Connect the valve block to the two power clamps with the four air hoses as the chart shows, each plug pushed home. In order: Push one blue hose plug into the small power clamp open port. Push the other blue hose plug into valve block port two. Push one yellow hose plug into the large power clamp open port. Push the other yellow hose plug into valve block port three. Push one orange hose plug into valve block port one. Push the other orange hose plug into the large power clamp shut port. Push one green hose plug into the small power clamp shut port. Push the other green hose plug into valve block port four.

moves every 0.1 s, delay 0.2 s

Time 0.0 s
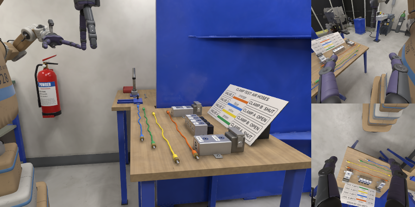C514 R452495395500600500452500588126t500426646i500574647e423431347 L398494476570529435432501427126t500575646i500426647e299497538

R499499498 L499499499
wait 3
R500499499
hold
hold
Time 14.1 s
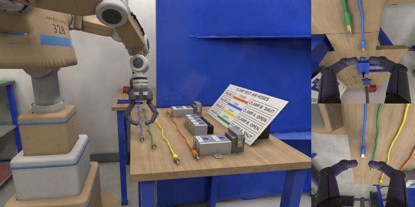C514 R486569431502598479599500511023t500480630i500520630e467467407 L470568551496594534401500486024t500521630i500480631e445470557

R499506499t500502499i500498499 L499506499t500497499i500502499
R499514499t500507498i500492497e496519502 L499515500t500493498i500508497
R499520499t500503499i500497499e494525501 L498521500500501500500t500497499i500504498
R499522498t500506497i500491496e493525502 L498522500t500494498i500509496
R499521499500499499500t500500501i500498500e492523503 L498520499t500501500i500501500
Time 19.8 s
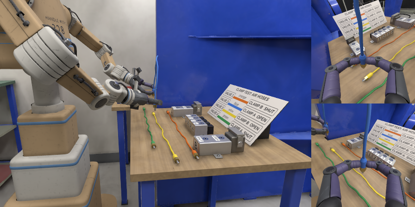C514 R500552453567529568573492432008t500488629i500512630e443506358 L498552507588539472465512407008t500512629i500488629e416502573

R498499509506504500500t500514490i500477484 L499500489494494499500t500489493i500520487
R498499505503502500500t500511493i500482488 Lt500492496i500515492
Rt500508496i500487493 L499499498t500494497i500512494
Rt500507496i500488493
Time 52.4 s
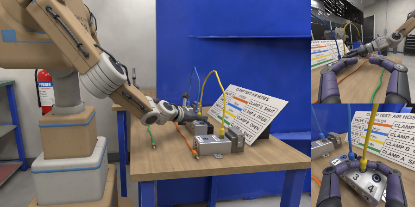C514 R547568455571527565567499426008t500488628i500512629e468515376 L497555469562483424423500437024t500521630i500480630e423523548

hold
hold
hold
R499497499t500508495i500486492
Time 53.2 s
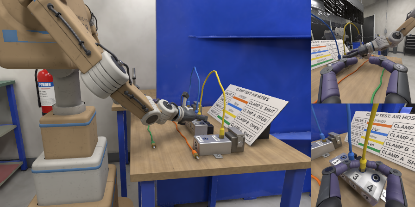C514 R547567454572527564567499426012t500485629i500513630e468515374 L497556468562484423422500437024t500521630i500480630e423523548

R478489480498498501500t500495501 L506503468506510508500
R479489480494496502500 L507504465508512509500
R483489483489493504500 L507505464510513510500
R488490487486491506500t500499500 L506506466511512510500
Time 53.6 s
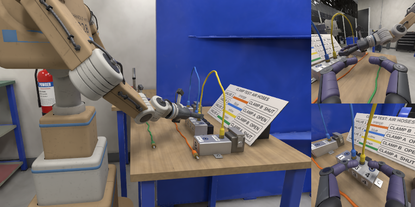C514 R539563447569531565569497428022t500480630i500519630e466512359 L500557455552496415415495448024t500521630i500480630e432521546

R492493490485491506500i500501500e518472481 L504506471512512509500
R494494492485491506500 L503507477513512509500
R495494492484490506500 L502508482514511509500e533480490
R495494493484490507500 L502508487515510508500
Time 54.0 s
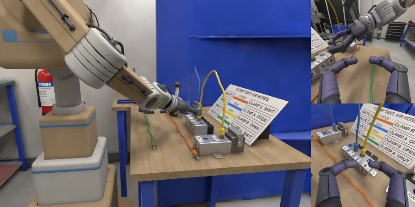C514 R535560442559549564578488438024t500480630i500520630e472501350 L502561442536517408408490463024t500521630i500480630e445516541

R496494493484491507500 L502507492516509507500
R497494494484491507500 L501508498516508507500
R497494495484491506500 L501508504516508507500
R497494495484491507500 L502507510517508506500
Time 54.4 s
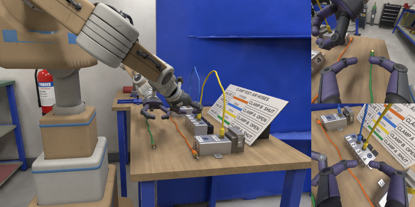C514 R533559439546567558586483452024t500479630i500520630e479492349 L503566438521539410405487472024t500521630i500480630e456508538

R497495495484491507500 L502507514518507506500
R497495495484491507500 L502506519518506505500
R496495495483491507500 L503505524518505505500
R496494495483491506500 L504503529518505504500
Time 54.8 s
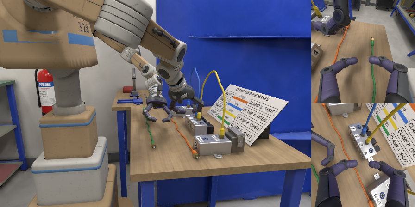C514 R532558436533582547593481468024t500479630i500520630e486483355 L503570444508561421404485478024t500521630i500480630e464499536

R496494495484491506500 L504502532518504504500e517473494
R496495495484491507500e515479533 L505500536519504503500
R496496495484491507500e514479537 L505499540519503503500
R497495496484492506500 L505497543519502502500
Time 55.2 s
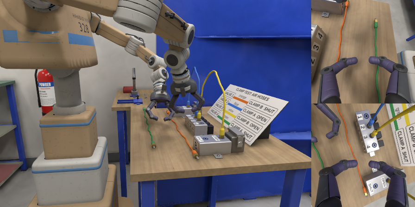C514 R530557433520593530597484484024t500479630i500520630e492475366 L505572458500579439403485480024t500521630i500480630e470488535

R496495496484492506500 L506495545519502502500
R496495496484492506500 L506492547519502502500
R496495495484491506500 L506490548519501502500
R496495496486492505500 L506487549518501501500
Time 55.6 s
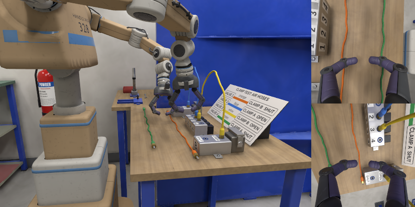C514 R529556430510599510600490500024t500479630i500520630e495469381 L508571477496593462403487478024t500521630i500480630e474479535

R495496496488493504500 L505486549518501501500
R495497496490495504500e496493535 L505483549518500500500e506477497
R497497497492496503500e495493530 L505482547517499500500
L505480546516499500500
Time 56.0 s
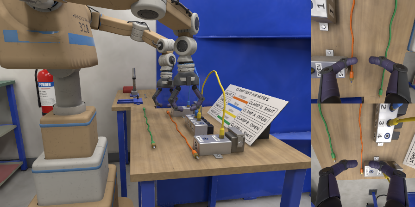C514 R528555428502600493599498511024t500479630i500520630e494465395 L511566499495599487403492476024t500521630i500480630e476470536

L504479545516499500500
L503480541515499500500
L502482536513499500500
L501486528510500500500
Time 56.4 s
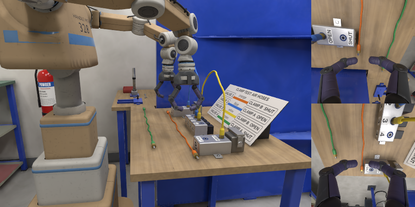C514 R528554428502599490599500513024t500479630i500520630e494464399 L513558519495599509404497473024t500521630i500480630e476462537

L500489521508500500500
L500493511
hold
L498499499501500500500
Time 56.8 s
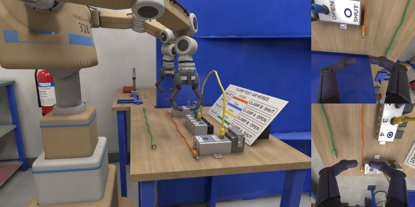C514 R528554428502599490599500513024t500479630i500520630e494464399 L514554528495598519404500472024t500521630i500480630e477459538

L498499499
hold
hold
R497499498 L497498499
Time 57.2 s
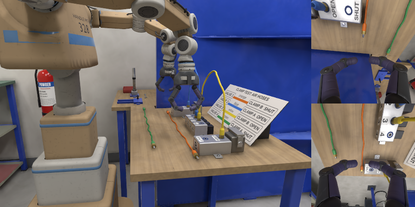C514 R528554428502599490599500513024t500479630i500520630e494464399 L514554528495598520404500472024t500521630i500480630e477459537

R496499498
hold
hold
hold
B500496500
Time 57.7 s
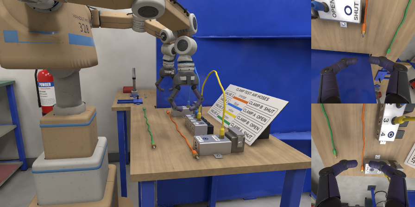C514 R527554428502599490599500513024t500479630i500520630e494464398 L513554528495598520404500472024t500521630i500480630e477459537

B500485500
B500474500
B500472500
B500480500
hold
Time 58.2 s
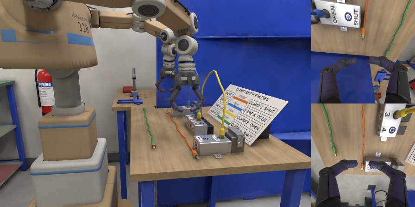C514 R528554420502599490599500513024t500479630i500520630e495464389 L514554521495598520404500472024t500521630i500480630e478459528

hold
hold
hold
hold
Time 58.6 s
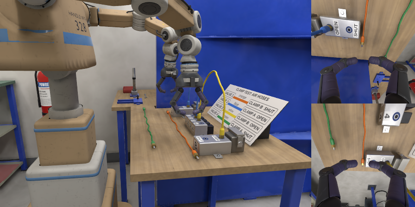C514 R528554418502599490599500513024t500479630i500520630e495464387 L515554518495598520404500472024t500521630i500480630e478459527

hold
hold
hold
R498499500 L498499500
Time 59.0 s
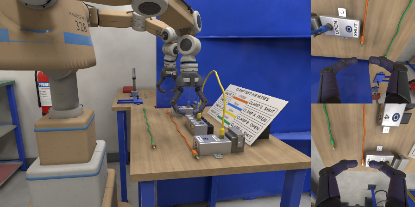C514 R529554417502599490599500513024t500479630i500520630e495464387 L515554517495598520404500472024t500521630i500480630e478459527

R498504499e499514502 L498504499e500517500
R498513499e499528501 L498513499e499533502
R498522498e499536502 L498521500e499540501
R498525499e499532503 L499525501e500535499
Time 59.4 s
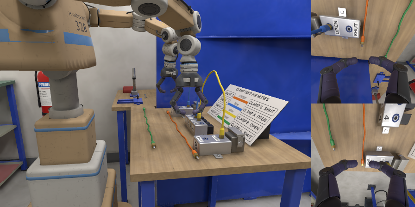C514 R529556417502599490599499513024t500479630i500520630e495470387 L515556517495598520404500472024t500521630i500480630e478466528

R498524499e500526503 L498524500e501528497
R498520499e500522502 L498520500e501523498
R498514499e501518501 L498513499e502518499
hold
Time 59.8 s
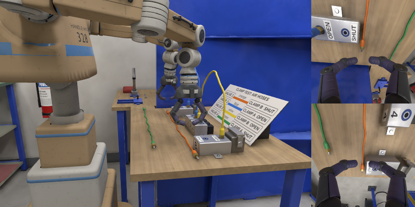C514 R529567417502599490599500513024t500479630i500520630e495481387 L515566517494598520404500472024t500521630i500480630e478478528

hold
L499498500
hold
hold
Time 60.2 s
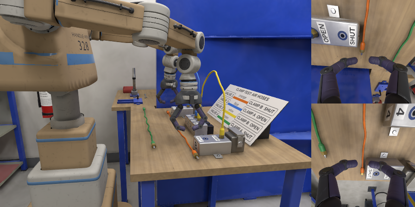C514 R529569417502599490599499513024t500479630i500520630e496483386 L515569517495598520404500472024t500521630i500480630e478480529

L498507500t500499500i500501500
L499515500t500495499i500506498e502505491
L499521501t500497500i500503500e502507489
L499521501t500494498i500507497e502509489
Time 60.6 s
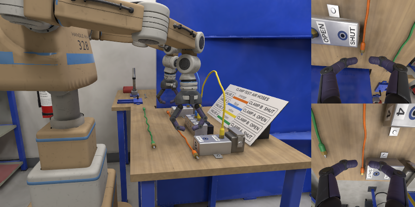C514 R529569417502599490599500513024t500479630i500520630e496484386 L515571518494598520404500472023t500520630i500480630e478481528

L499521500t500502501i500499501e500512489
L499517500t500497499i500506498
L498512500t500502501i500498502
L498509500
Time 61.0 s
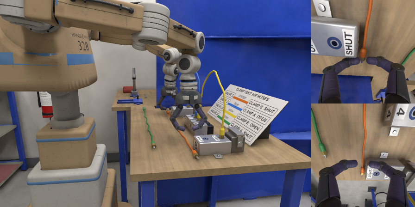C514 R529569417502599490599500513024t500479630i500520630e496483386 L515580518494598520404500472015t500517629i500485629e478485524

Lt500502501i500496502
Li500498501
L498500500
Lt500501502i500498502
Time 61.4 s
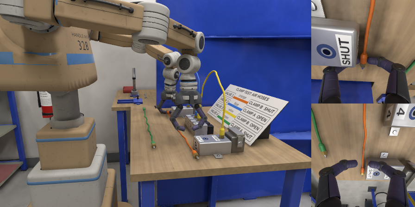C514 R529569417502599490599500513024t500479630i500520630e496484386 L515584518495598520404500473016t500517629i500485630e478487523

Lt500496501i500503501
Li500504501
Lt500496501
Lt500499499i500505498
Lt500492495i500515491
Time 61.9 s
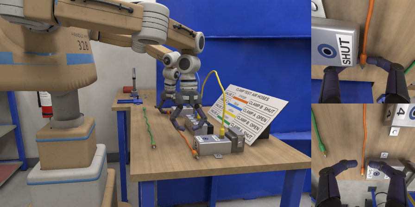C514 R529569417502599490599500513024t500479630i500520630e495484386 L515583518495598520404501473012t500514630i500486630e478487524

Lt500486490i500523483
Lt500485490i500524483
Lt500484491i500524484
hold
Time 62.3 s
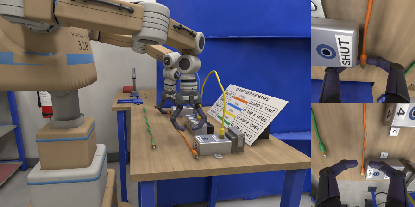C514 R529569417502599490599500513024t500479630i500520630e495484386 L515584518495598520404500473009t500513628i500488628e478487524

Lt500486492i500521487
Lt500485491i500524484
L498498500
L498493500
L498486501t500486492i500522486
L497483507t500489494i500518490
L496483516t500493497i500512494
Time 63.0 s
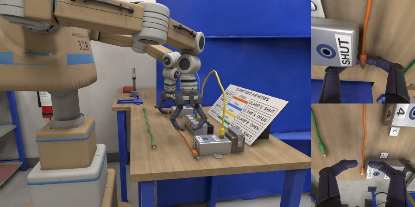C514 R529569417502599490599500513024t500479630i500520630e496484386 L515582518495598520404500472008t500513628i500488629e478485525

L495489526t500494497i500511495
L495495533i500511494
L495499532500500501500t500493496
L495499527
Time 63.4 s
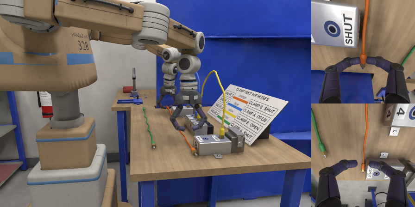C514 R529569417502599490599500513024t500479630i500520630e496484386 L514577526495598520404501473009t500513629i500488630e476482534

L495499520
L496499514
L497498507
hold
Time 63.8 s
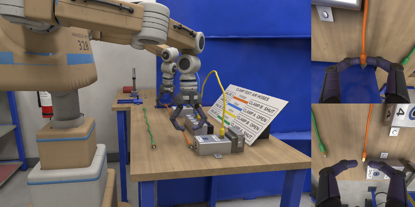C514 R529569417502599490599500513024t500479630i500520630e496484386 L512578537494598520404500473009t500513629i500488630e474482540

L499498499
hold
hold
R498506499500502500500t500501500i500499500
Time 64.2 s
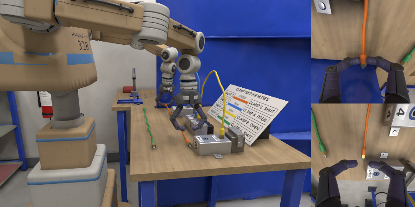C514 R529569417502599490599500513024t500479630i500520630e496484386 L512578538494598520404500473009t500513629i500488630e474482540

R499514500500503500500t500505498i500494497e497505512
R499520501500503500500t500503500i500497500
R500521501500503500500t500505498i500492497
R498521500t500498501i500501501
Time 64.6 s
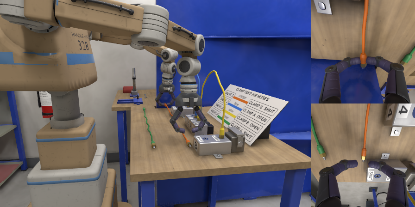C514 R529574417501599489599500510018t500482629i500517629e495485389 L512578538494598520404500473009t500513629i500488630e474482540

R499517499t500504498i500493497
R498512498t500499501i500503502
R498508498t500499501
R498504499
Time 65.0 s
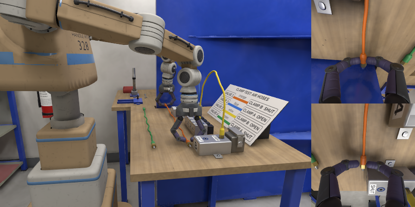C514 R529582418500599489600501508012t500485628i500513628e492491394 L512578538494598520404500473009t500513629i500488630e474482540

Rt500499501
Ri500502502
Rt500499502
Rt500504502i500497502
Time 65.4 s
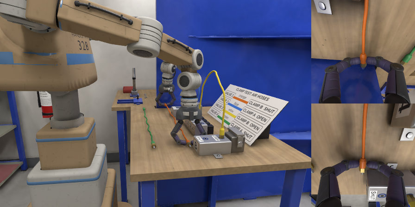C514 R529584418501599489600500508016t500483629i500515629e491491395 L512578538494598520404500473009t500513629i500488630e474482540

R497500498t500504501i500496501
Rt500504501i500496501
Rt500501499i500495498
Rt500508494i500485491
Rt500514490i500477483
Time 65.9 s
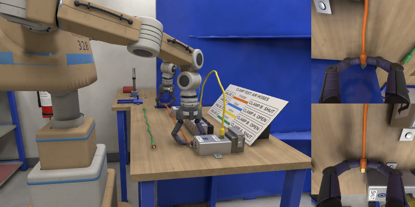C514 R529583418501599490600500508012t500486630i500514630e492491395 L512578538494598520404500473009t500513629i500488630e474482540

Rt500516490i500476483
Ri500476484
hold
hold
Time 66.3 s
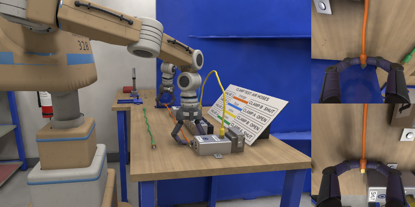C514 R529584418501599490600500508008t500487628i500512628e491491395 L512578538494598520404500473009t500513629i500488630e474482540

R497493496502500498500 L499492497499500496500
R497485493503500495500 L499484495498501493500e494487517
R498476490505501492500 L500476492497501489500
R498471488507501490500 L500472489496500487500t500492495i500513493
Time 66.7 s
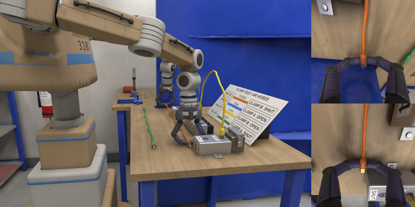C514 R529582417504600491600497508008t500487628i500512629e494490386 L513575537499598519404504473009t500513629i500488630e472479544

R499469485509501489500 L501471485494500485500
R499468482511502489500 L503470482493500484500t500490494i500515491
R498470480513502489500e493491443 L504471479491500483500t500492495i500513493
R497472481513503489500 L505474477490500483500t500493496i500512494
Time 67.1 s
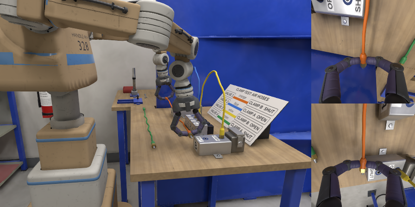C514 R530569412520598503598480504008t500487628i500512629e496486362 L514564531520597512407523473009t500513629i500488630e465473556

R497475481514504489500 L505478476489500484500t500492495i500513492
R497478482515504490500 L506481476488499485500i500512493
R497480482515504490500 L507483475487499485500t500491495i500514492
R497482484515505491500 L506486474487498486500t500489494i500517490e489507511
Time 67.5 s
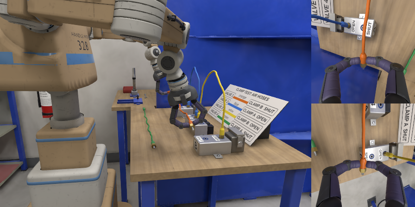C514 R529559404536591521593465494008t500487628i500512629e489484339 L518554521543590498414540467009t500513629i500488630e458473563

R497484486516506491500 L506488474486498487500t500488492i500519487e490508508
R497486487516506491500 L507490473485498487500t500486491i500521486
R497487489516507492500 L507491474485497488500t500485489i500523483
R497488490517507492500 L506492473484497489500t500484489i500524482
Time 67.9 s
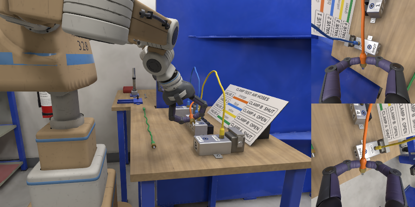C514 R529552398549579536587456477008t500487628i500512629e477487321 L522549510559579483424548456009t500513629i500488630e453476567

R497490492517507492500 L505494473484497490500t500483489i500526482
R497491494517507493500 L506494473483496490500
R497492497518507494500 L505495474483496491500
R497494499518507494500 L505497474483496492500
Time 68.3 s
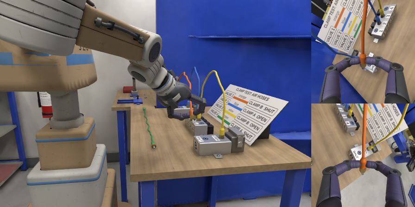C514 R528548395561564547579456458008t500487628i500512629e463490311 L525546498571564471434547441008t500512629i500488630e451485568

R497495501518507494500 L504497474483496493500
R498495503518507494500 L504498475482495494500e501525490
R498496505518507495500 L503499476482495494500e501526488
R498497507518507496500 L502499476482496495500
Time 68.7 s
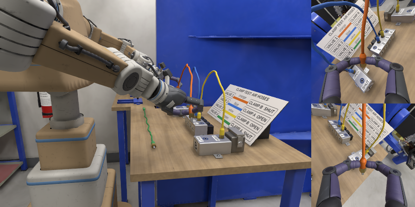C514 R528545395570546554571464439008t500487628i500512629e456494308 L528545487579549463443536426008t500512629i500488630e450495565

R499498510519506496500 L501499476482496496500
R499498511519506496500e502523511 L501499476482496497500
R500499513519505497500 L502500478481496498500
R502501515519505497500 L503502479481496498500
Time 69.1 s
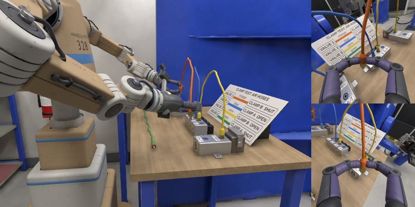C514 R528544399577528557563479425008t500487628i500512629e454502311 L529544477584534457449519416008t500512629i500488630e451506559

R511511515516504498500 L511511484484496498500
R521521514514503499500 L521520488486497499500e506520474
R526525511509502499500 L525526494491499500500e508513476
R526525508504501499500 L525526499496500500500e508510478
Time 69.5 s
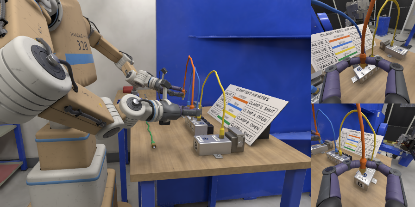C514 R533548404581512558559497419008t500487628i500512629e457514319 L535549469587522455454499411008t500512629i500488630e452516550

R520520504 L520520502e506507483
R514514502 L514515502500500500500e505505486
R507507501 L507507501
Lt500487492i500522486
